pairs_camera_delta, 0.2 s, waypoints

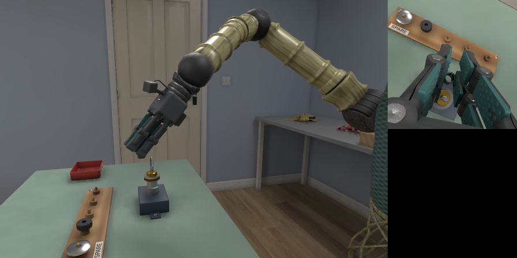R -133 39 590, -59 80 -10, -41 -19 90, 15. Camera 313, 0 -98 -19

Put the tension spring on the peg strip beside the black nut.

position x=-30 y=+33 z=-14 rotation rx=+0.0 ry=+0.0 rz=+0.2 grip=-5
